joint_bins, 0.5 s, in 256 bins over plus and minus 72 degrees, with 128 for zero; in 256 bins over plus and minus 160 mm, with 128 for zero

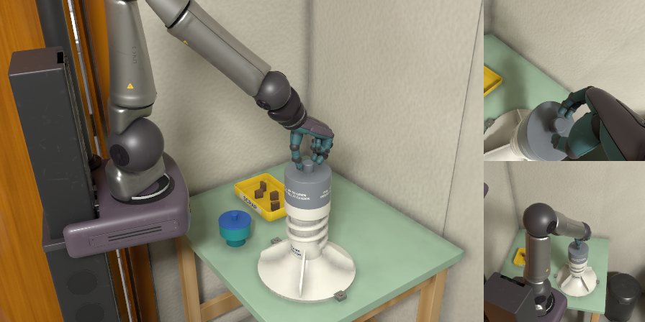R joints 46 7 33 129 49 19 -73, 441 -26 959, 0 1 -100, 96 27 0, 35, tips 16 21 124, 24 70 125, 7 70 125, -10 42 57, -22 41 52. Torso joints 647. Base. Camera -5 -1044 1577, 24 84 -48, 96 -29 -4

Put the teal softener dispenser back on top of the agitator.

127 120 126 124 120 138 139 118 128 131 128 127 128 128 127 127 128 128 126 132 128 128 131 128 128 128 128
